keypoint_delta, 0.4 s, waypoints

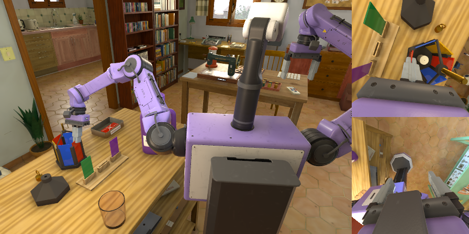R 483 258 833, 0 100 0, 100 0 -7, 94. L -450 573 830, -9 94 -33, -96 0 27, 2. Base. Camera 706, 1 47 88, 100 -1 0

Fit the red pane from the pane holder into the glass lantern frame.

R499500500 L500501500488500503511500497 B500500500
